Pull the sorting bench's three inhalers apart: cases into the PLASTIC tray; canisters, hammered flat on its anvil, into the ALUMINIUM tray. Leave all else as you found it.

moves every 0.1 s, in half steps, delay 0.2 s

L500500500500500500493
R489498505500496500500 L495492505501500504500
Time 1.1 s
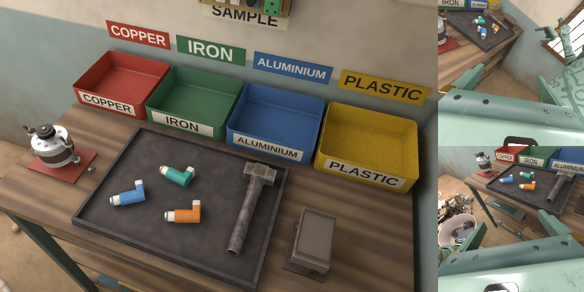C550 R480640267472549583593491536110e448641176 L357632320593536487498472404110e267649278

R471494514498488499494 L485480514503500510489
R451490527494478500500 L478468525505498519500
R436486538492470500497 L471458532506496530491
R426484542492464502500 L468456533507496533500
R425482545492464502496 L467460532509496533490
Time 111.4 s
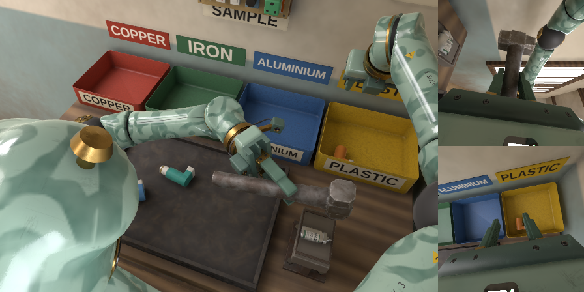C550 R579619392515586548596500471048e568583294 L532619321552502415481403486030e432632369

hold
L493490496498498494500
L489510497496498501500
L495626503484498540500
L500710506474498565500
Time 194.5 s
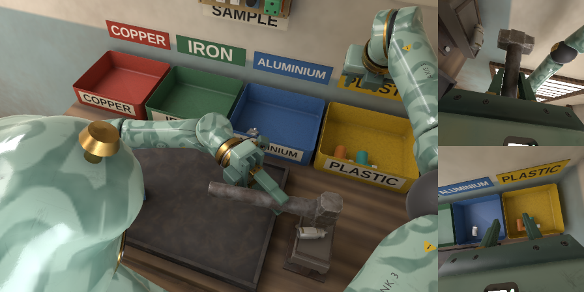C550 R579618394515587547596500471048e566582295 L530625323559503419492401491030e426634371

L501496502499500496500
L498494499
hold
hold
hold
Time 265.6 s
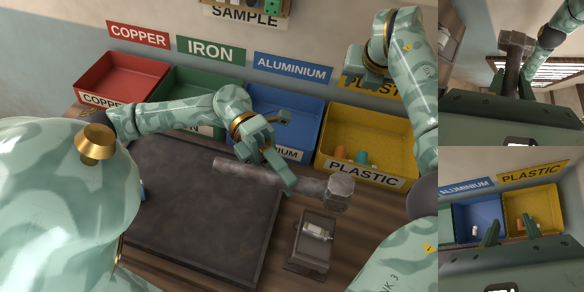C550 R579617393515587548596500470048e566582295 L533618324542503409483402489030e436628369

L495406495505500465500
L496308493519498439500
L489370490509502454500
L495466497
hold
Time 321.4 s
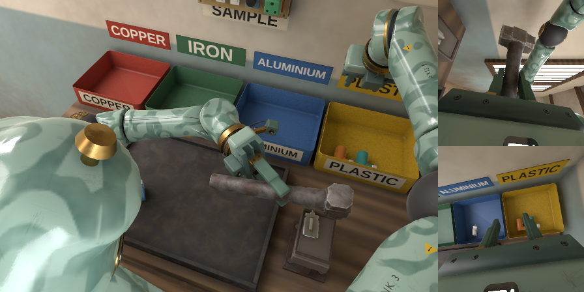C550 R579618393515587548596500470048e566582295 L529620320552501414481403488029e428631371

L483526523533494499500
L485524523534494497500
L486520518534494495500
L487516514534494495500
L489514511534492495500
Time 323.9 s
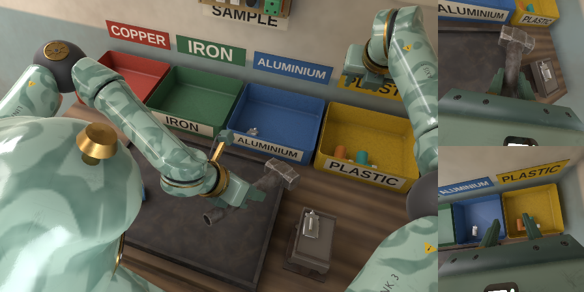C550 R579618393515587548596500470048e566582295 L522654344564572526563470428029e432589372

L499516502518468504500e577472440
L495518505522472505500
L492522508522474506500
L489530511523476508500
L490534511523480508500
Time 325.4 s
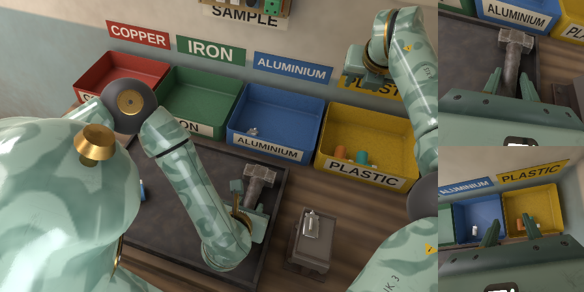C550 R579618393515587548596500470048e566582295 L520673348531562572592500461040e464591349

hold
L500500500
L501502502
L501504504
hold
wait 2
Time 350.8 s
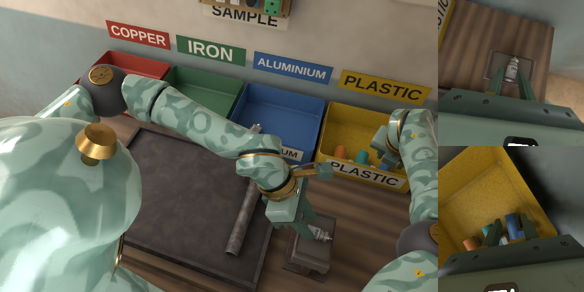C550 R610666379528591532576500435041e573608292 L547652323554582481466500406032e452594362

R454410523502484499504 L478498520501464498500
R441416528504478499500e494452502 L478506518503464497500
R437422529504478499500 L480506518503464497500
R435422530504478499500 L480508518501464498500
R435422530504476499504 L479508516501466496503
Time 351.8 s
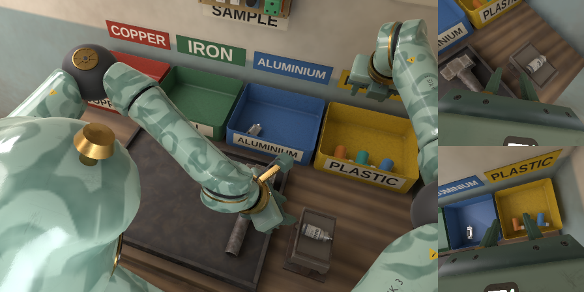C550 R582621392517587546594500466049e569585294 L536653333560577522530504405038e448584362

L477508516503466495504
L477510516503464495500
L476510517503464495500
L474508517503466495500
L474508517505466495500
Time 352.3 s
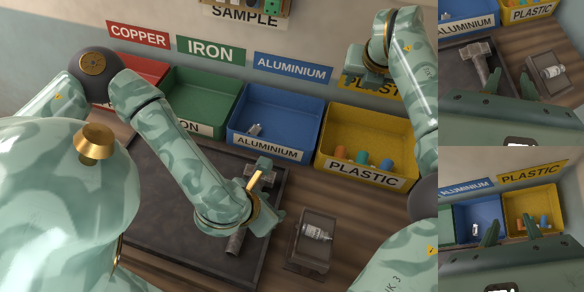C550 R579617393515586548595500470049e567582295 L530656337553573543560503420042e452583358

L473508515505464495500
L473508514503464495504
L473510515503466495500
L473510515505468495500
L480508510503474497500
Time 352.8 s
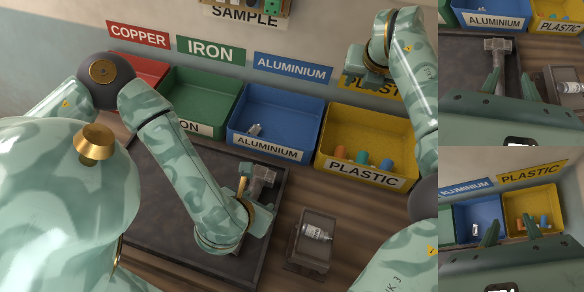C550 R579617393515586548595500470049e567582295 L523659342540569560583501444046e457583354

L485504506501480498500
hold
hold
hold
L501510502
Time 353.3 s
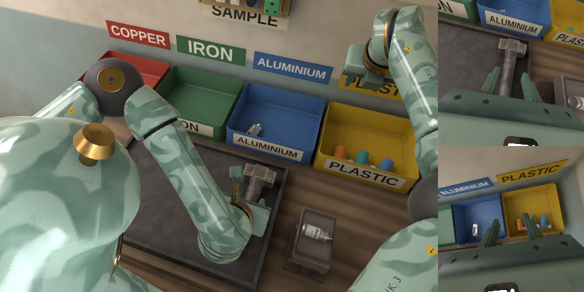C550 R579617393515586548595500470049e567582295 L519660345530567568592499460046e460584351

L500524508501498502496
L502540516
L506550521502498499493
L506544523502498499500
L508532521
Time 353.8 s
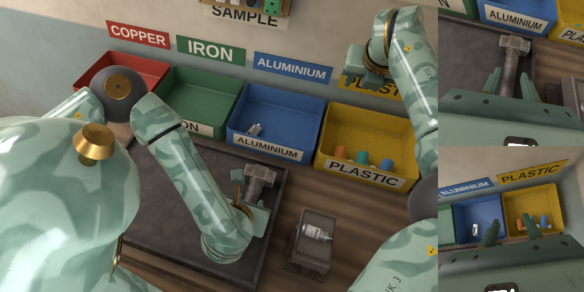C550 R579617393515586548595500470049e567582295 L519667347529567569592500461039e461587352

L506522515
L503512510
L501504504
hold
hold
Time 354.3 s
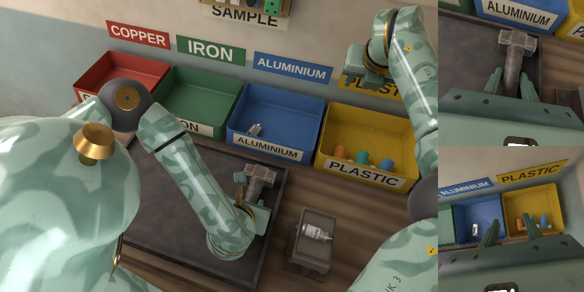C550 R579617393515586548595500470049e567582295 L521674352528566569592500462039e461594353

L498500501500500500461
hold
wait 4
L499478498498500501500
L501454498496502499500e487462506
R498496499 L507434494492512492500
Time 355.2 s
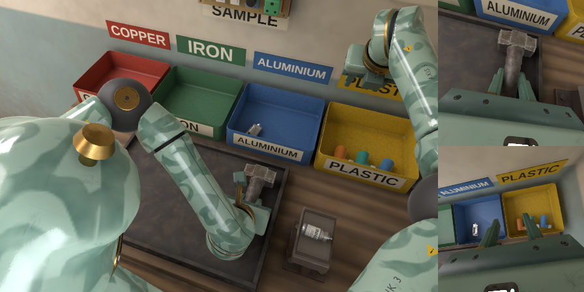C550 R579617393515586548595500470049e567582295 L521674352529566569592500462030e461594353

L509426485486522487500
L505434486484528486500
L504452491486530485500
L504466493486530485500
L504470491486528487500
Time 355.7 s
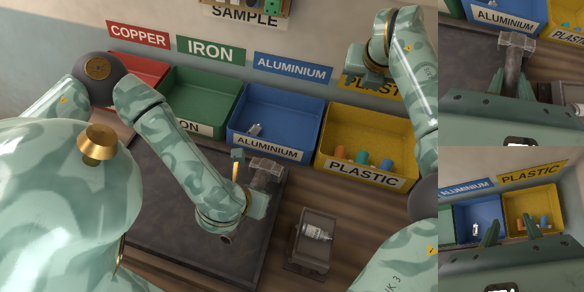C550 R579617393515586548595500470049e567582295 L522661349541574554586490449030e450586361

L501472489484528488500
L501474489484530488500
L503474489484530488500
L503476487482528488500e453520519
L505474486480528489500e457516516
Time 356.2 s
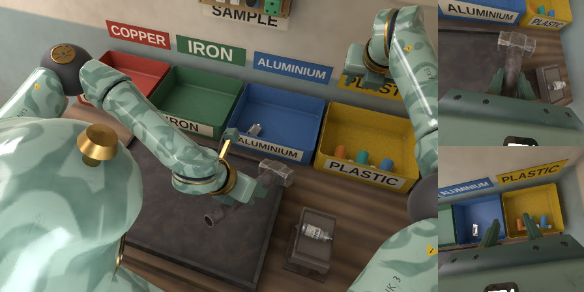C550 R579617393515586548595500470049e567583295 L523655347560576525566471431030e432591372

L504474484480526489500e464516512
L506472484480526487500e468518511
L506472482478526489500e473518509
L506470484478524489500e479520508
L506468484478522489500e485522504
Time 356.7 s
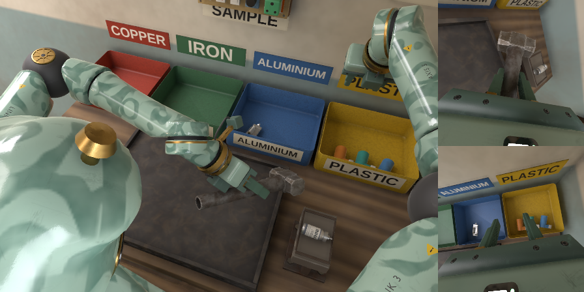C550 R579617393515586548595500470049e567582295 L524650342567573491543451424030e421596377

L506468484478520487500e488532503
L506466484476520488500e495544503
L506466484474522488500e499552502
L506462484472522489500e506550498
L505458480472520489500e513546494
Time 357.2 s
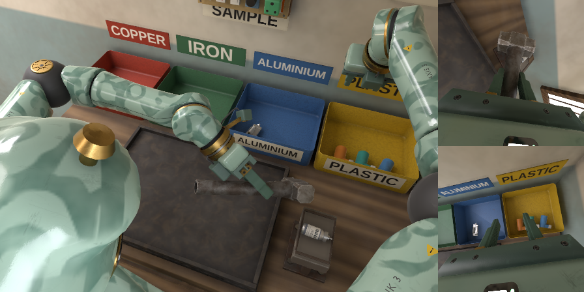C550 R579617393515586548595500470049e567583295 L526644338566563459523432430030e418604378

L505456478472520489500e516544491
L506454478470520487500e522538490
L508452477470520487500
L512448476470518487500
L514440474467516486500
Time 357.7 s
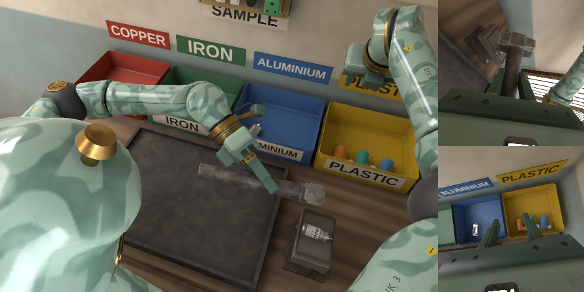C550 R579617393515586548595500470049e567582295 L527634333558544431504414449030e423616376

L518434468467514484500
L522434467469512484500
L519446472476510486500
L511462480482508488500
L503478489490504492500
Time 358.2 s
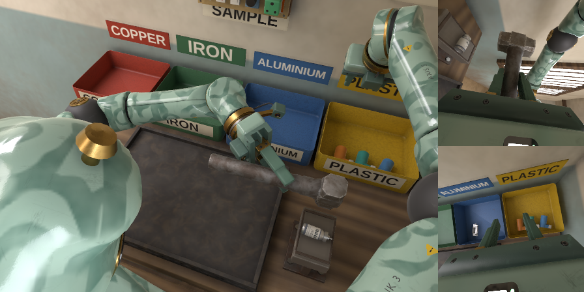C550 R579617393515586548595500470049e567582295 L532619326549515414487404476030e433623371

hold
L498494499497500495500
hold
hold
L496500493497496497500
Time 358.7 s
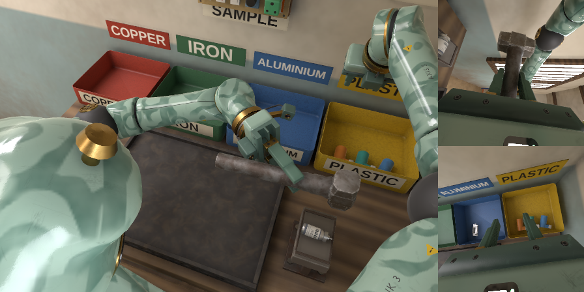C550 R579617393515586548595500470049e567582295 L534614323546505411482403485030e437625369

L493502489495492495500
L492500492
L495518497495498503500
L504634507484498541500
L506714515475498569500
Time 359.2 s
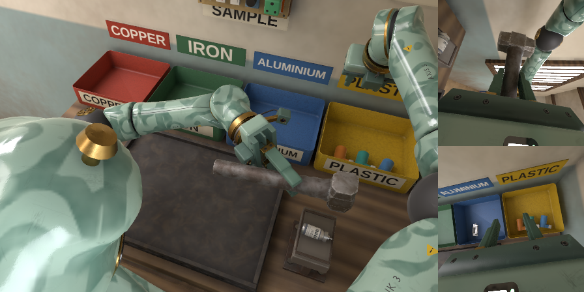C550 R579617393515586548595500470049e567583295 L533615322549503413482403486030e434628370

L501540502492500510500
L494320487519500439500
L491316482522498444500
L491426488510500475500
L499490502500500494500
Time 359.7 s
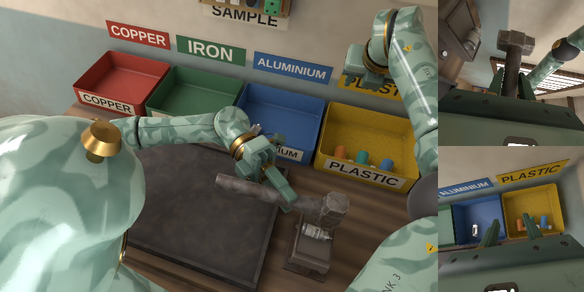C550 R579617394515587548595500470049e567583295 L534624323549503413491401491030e434631368

hold
hold
hold
L497492495
L497492495
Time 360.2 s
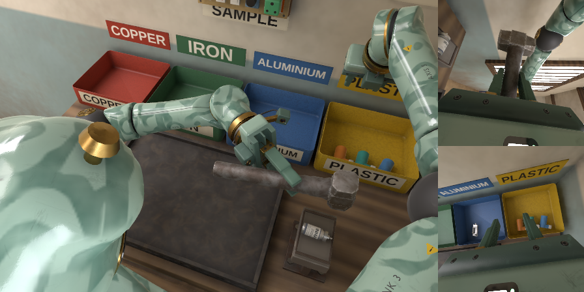C550 R579617393515586548595500470049e567583295 L533615322549503413482403486030e434628370

L497490495
hold
hold
hold
L497500503497502497500
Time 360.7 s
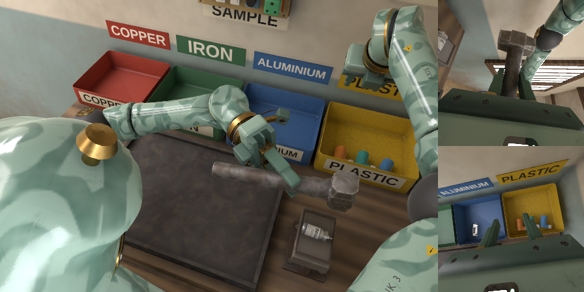C550 R579617393515586548595500470049e567582295 L533615321549503413482403486030e434628370

L497504505
L499502502497502497500
L498520501495502503500
L504634507484498541500
L507714512477496568500
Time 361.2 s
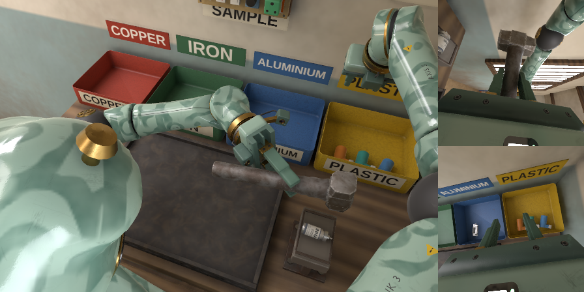C550 R579617393515586548595500470049e567583295 L533616322548503412482402487030e434628369

L501538502495500512500
L492322486517502440500
L489320482520500443500
L491426490508500475500
hold
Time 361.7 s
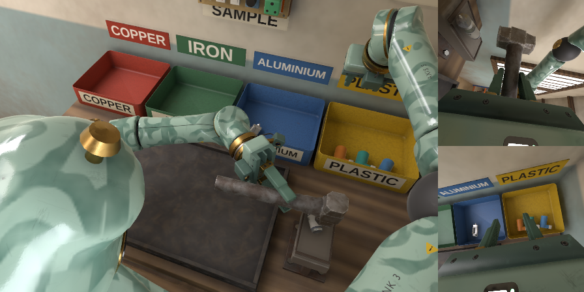C550 R579617394515587548595500470049e567583295 L534625323548503412491401491030e434632368

hold
hold
hold
hold
hold
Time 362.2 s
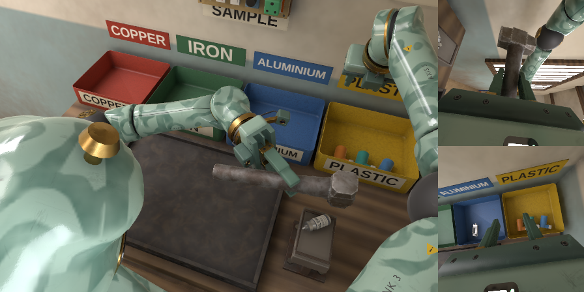C550 R579617393515586548595500470049e567583295 L533616323548502412482402487030e434629369

hold
hold
L494504502506498498500
L493518506513494501500
L488536509521490501500
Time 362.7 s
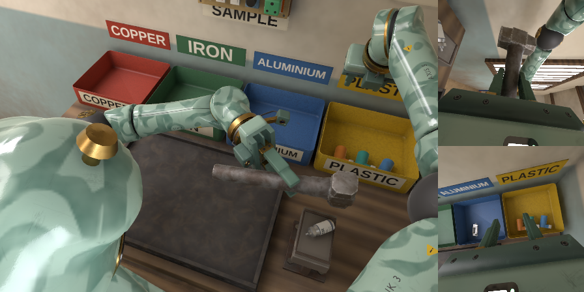C550 R579617393515586548595500470049e567582295 L533616322548502412482402487030e434629369

L483550513529488499500
L479550516532488498500
L482546517532488498500
L484540517532486496500
L484534519530484496500e463466516
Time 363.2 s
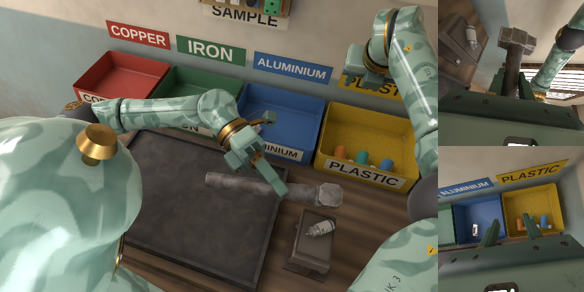C550 R579617393515586548595500470049e567583295 L530628326556524421488408464030e427625373

L485528521528480497500e465458516
L485524521528480497500e470460512
L487524520529478499500e478456510
L489522522527478501500e485448506
L491520519523480502500e494448502
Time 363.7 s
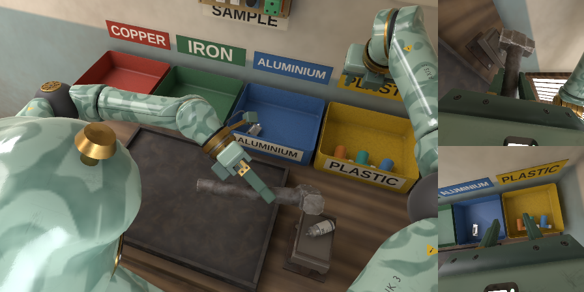C550 R579617393515586548595500470049e567582295 L526639331567546442498423437029e417615377

L491520519521482503500e501450498
L490522517520482505500e509458495
L493522519520480505500e513466494
L494524518520478507500e515484496
L494524518520476507500e521496494
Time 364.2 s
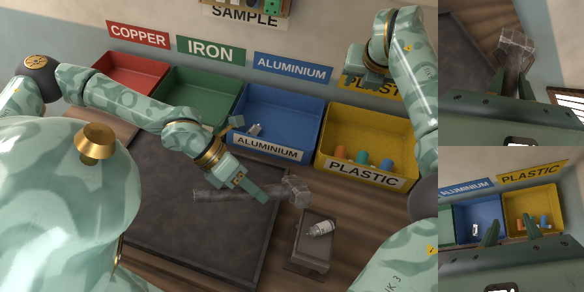C550 R579617393515586548595500470049e567582295 L524648338573562470518440422029e416599378

L496520518520474507500e527500493
L498516517520474507500e536496488
L498512515518472506500e541490485
L499510513516470506500e543490484
L501506510516468506500e551490480
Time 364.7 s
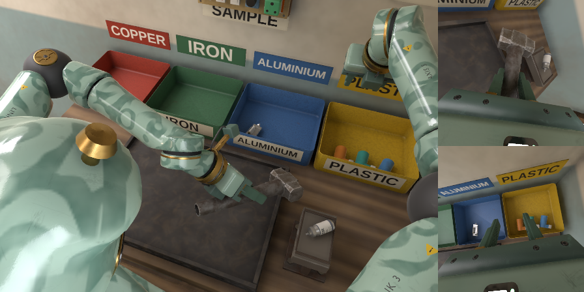C550 R579617393515586548595500470049e567582295 L523655343569572501543459420029e423595376

L500502508516468506500
L500500508514468505500
L500500506514470505500
L498498507516468506500
L498500507516468506500
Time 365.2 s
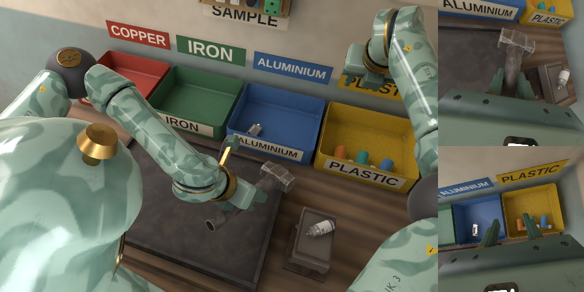C550 R579617393515586548595500470049e567583295 L523659346558576531569475433029e437591371

L496508507519472507500
L492516510521474509500
L489528511523476510500
L488534509523480508500
L491534506516488506500
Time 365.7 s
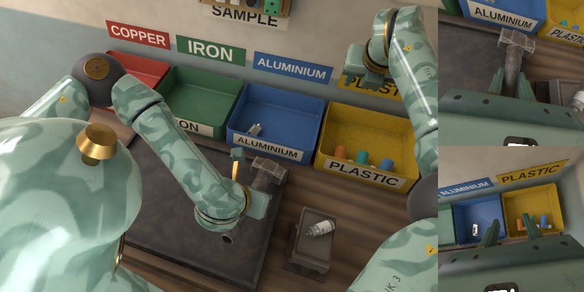C550 R579617393515586548595500470049e567582295 L522662349538573556588490453029e452588360

L494530502509494504500
L496520499506498500500
L496514499507500502511
L496512499
hold
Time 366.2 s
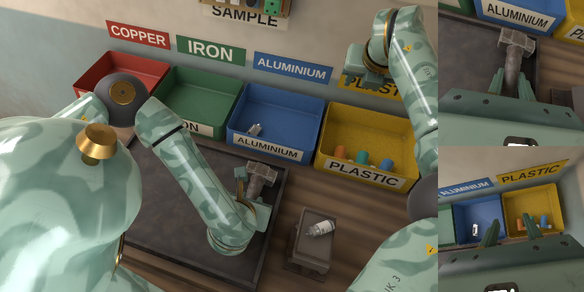C550 R579617393515586548595500470049e567582295 L521672351529568568592499462029e460593354

hold
hold
hold
hold
hold
L501500502
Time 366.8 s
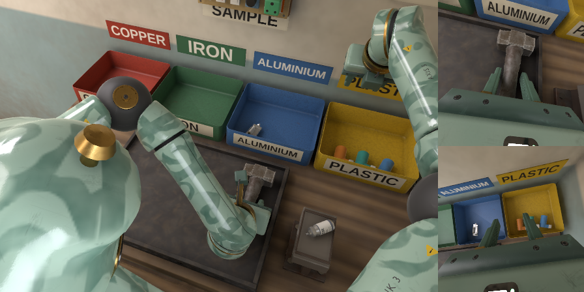C550 R579617393515586548595500470049e567583295 L521673351527567569592502462040e461594353

L503502503
hold
hold
L496482493
L496462485
L502440470499508502500
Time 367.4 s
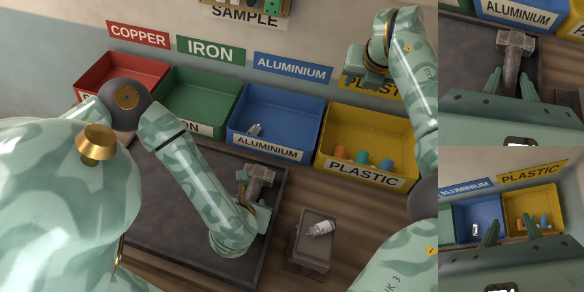C550 R579617393515586548595500470049e567583295 L521674352527568569592502462040e461594353

L513428457497518503500
L530434451493526506500e495458489
L543450451492532508500e496472493
L547458452491536506500e497484497
L546464455491536506500
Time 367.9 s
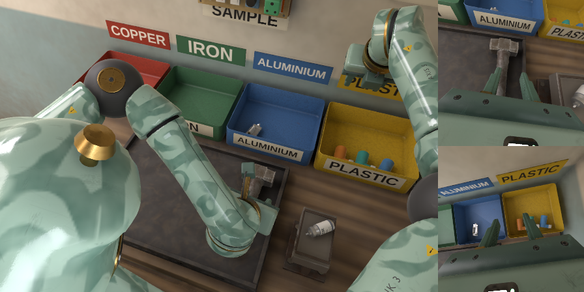C550 R579617393515586548595500470049e567582295 L524659343533570563587503451040e460584351

L543466458491536506500
L539470459493536506500
L537474459493536506500
L537476461493536504500
L536478464493536504500
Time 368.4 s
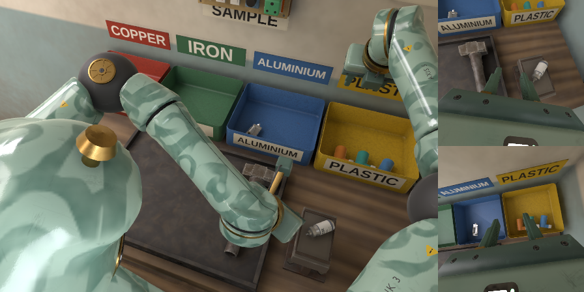C550 R579617393515586548595500470049e567583295 L536649331546577544565504424040e459581351

L530478465493536504500
L525482470494530502500
L517486479496520501500
L510492489498510501500
L503496495
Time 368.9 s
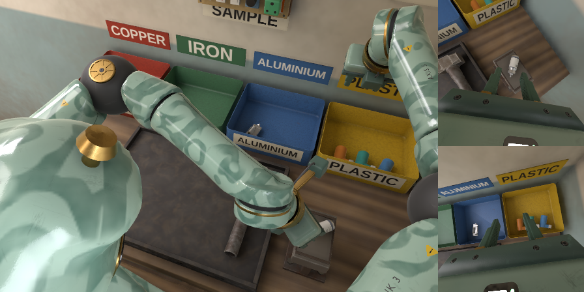C550 R579617393515586548595500470049e567583295 L545644321554581523538501407040e459583352

hold
hold
L503512503500500500497
L508526508500500500494
L515540510500502500500
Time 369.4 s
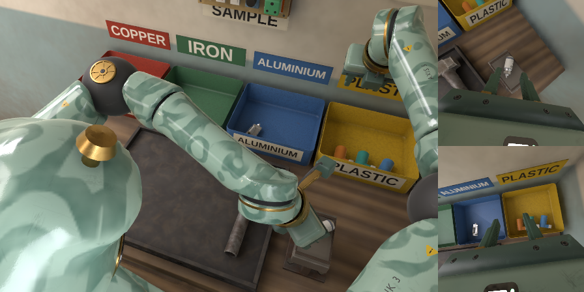C550 R579617393515586548595500470049e567583295 L547643320554582520533500406040e459583352

L518548512
L517542510
L512532507
L507522504
L504512501
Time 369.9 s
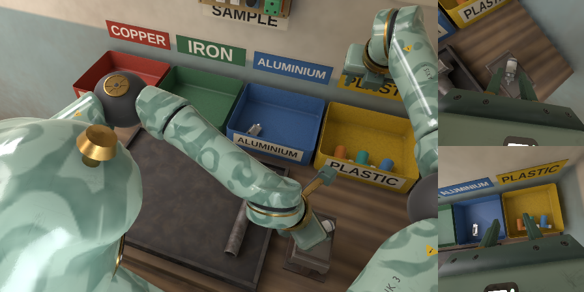C550 R579617393515586548595500470049e567583295 L551653323554582519533500405034e462591352

L502504499
hold
hold
L498500501498500501466
hold
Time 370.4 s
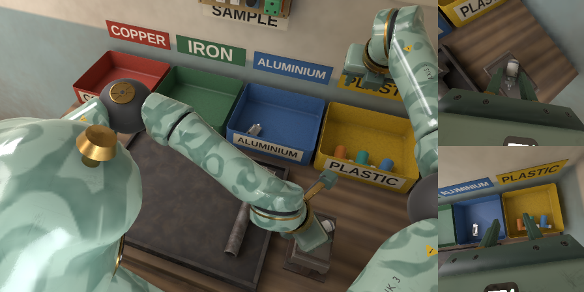C550 R579617393515586548595500470049e567583295 L552656323554582519533500405034e463593351

L499498498
hold
hold
hold
L498492499500506500500
L499484498502512499500
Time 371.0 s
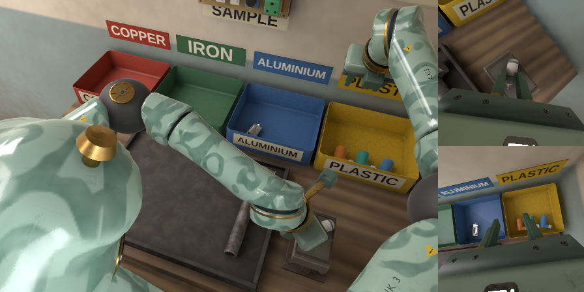C550 R579617393515586548595500470049e567583295 L552656323554582518533499405021e463594351

L499484496502522499500
L497490495500530500500
L496494493498536501500
L496496493500536500500
L496498493500536500500
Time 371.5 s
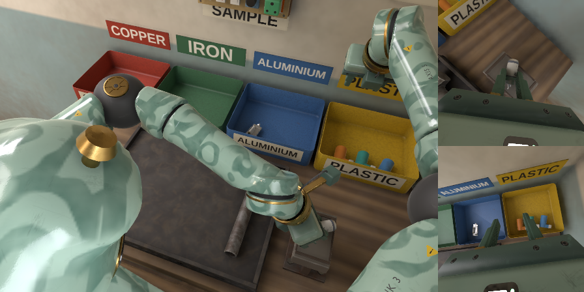C550 R579617393515586548595500470049e567583295 L552654322557582508514500401021e460593354

L496500493500536500500
L494502493500538500500
L495502495500536500500
L494508493498534501500
L495512495499530498500
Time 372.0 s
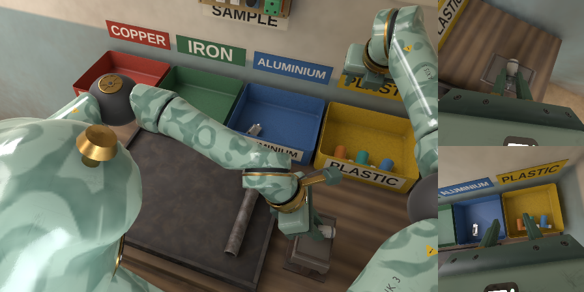C550 R579617393515586548595500470049e567583295 L551654321556582488479500402021e456597359

L497510497499518498500
L498508499500506500510
L499504498
hold
hold
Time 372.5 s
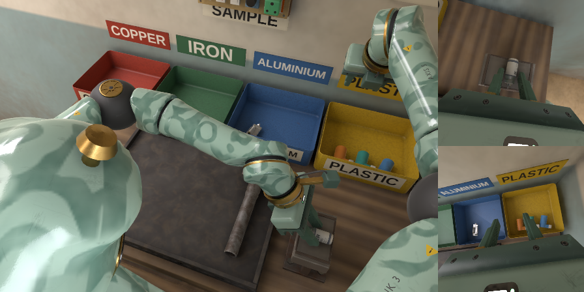C550 R579617393515586548595500470049e567583295 L550656320553582478462500407031e454601361

hold
hold
hold
L498486501
L496472501500496500500
